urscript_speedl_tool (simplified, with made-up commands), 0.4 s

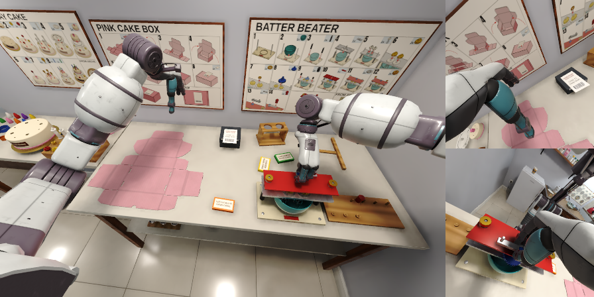R 303 560 390, -1 100 -1, -19 -1 -98, 13, tips 23 40 153, 33 71 154, 9 76 154. L -199 401 664, 0 100 0, -12 0 -99, 119, tips 21 13 152, 30 -130 154, 6 -130 154. Base. Camera 748, 0 73 68, 100 0 0

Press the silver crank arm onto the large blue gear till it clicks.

right: speedl(in_tool([0.000, -0.002, -0.010, 0.00, 0.00, 0.00]), a=5)
right: rq_move(254)
right: set_thumb([-0.003, -0.022, 0.012])
right: set_index([0.002, 0.009, 0.005])
right: set_middle([0.002, 0.008, 0.005])
left: speedl(in_tool([0.000, 0.000, 0.000, 0.00, 0.00, 0.00]), a=5)
left: rq_move(0)
left: set_thumb([0.000, 0.000, 0.000])
left: set_index([0.000, 0.000, 0.000])
left: set_middle([0.000, 0.000, 0.000])
set_base([0.000, 0.000, 0.000])
